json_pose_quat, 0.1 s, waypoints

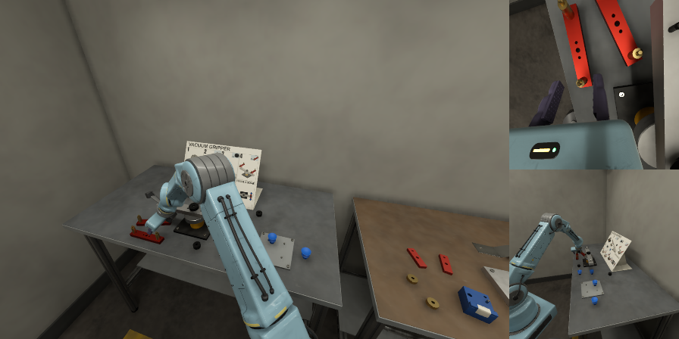R 715 69 78, 44 32 -84, 58 -82 -1, 48. Base. Camera 11 129 664, 68 -54 -50, -62 -79 0
{"arm": {"position": [0.715, 0.069, 0.078], "rotation": [0.089, -0.914, -0.291, -0.270], "gripper": 0.048}, "base": [0.000, 0.000, 0.000]}

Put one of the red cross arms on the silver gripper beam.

{"arm": {"position": [0.717, 0.080, 0.069], "rotation": [0.094, -0.906, -0.290, -0.294]}}
